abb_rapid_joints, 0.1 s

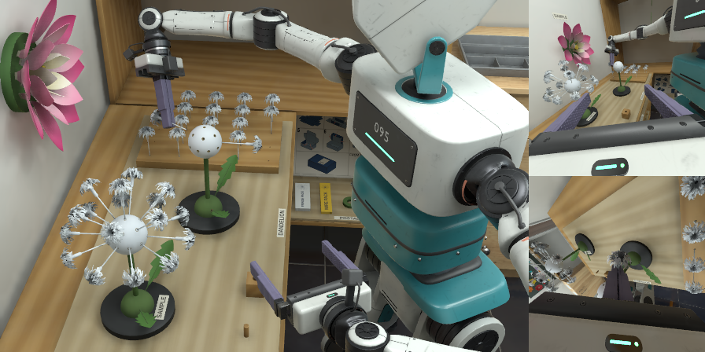R joints 66 80 -64 49 124 -104 -152, 392 -551 988, 10 65 -75, -80 -40 -45, 1. L joints 50 72 -66 119 156 -45 90, 361 79 1064, -1 -98 -17, -100 1 0, 128. Torso joints 391. Base. Camera 781 881 1924, -33 -73 -60, -91 41 1
T_ROB_R: MoveAbsJ [65.7,79.6,-64.4,48.5,124.2,-103.5,-152.2], vmax, fine, tool0;
T_ROB_R: g_MoveTo 0.8;
T_ROB_L: MoveAbsJ [50.4,72.3,-66.1,119.1,155.8,-45.0,90.5], vmax, fine, tool0;
T_ROB_L: g_MoveTo 128.0;
Set_torso [390.8];
Set_base [0.0,0.0,0.0];

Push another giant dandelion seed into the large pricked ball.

T_ROB_R: MoveAbsJ [63.2,81.1,-64.0,52.6,127.9,-100.4,-152.2], vmax, fine, tool0;
T_ROB_R: g_MoveTo 0.0;
Set_base [-0.2,0.0,0.0];
